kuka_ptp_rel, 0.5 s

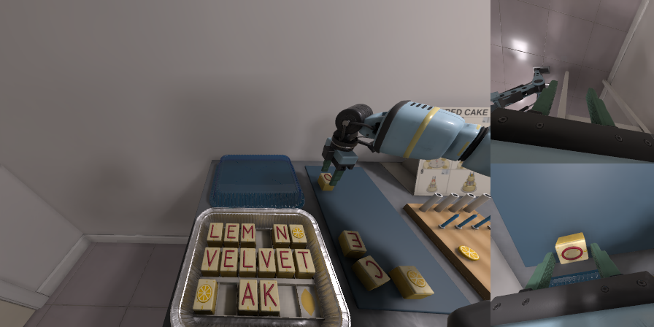R joints 130 53 -103 81 -84 84 -52, 586 -383 63, 1 0 -100, -98 18 0, 61. L joints 122 85 -70 131 103 -104 -54, 354 382 159, 1 -1 -100, 98 -19 1, 50. Torso joints 340. Base. Head -10 38. Camera 221 -16 452, 77 -14 -62, -18 -98 0

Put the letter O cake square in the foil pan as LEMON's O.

R: PTP_REL {A1 -0.77, A2 -0.25, A3 -2.14, A4 0.24, A5 -0.44, A6 -2.89, A7 0.01}
R: GRIP(57.0)
L: PTP_REL {A1 -0.16, A2 0.01, A3 -0.15, A4 0.03, A5 -0.17, A6 0.17, A7 -0.03}
SET_torso({t1 1.2})
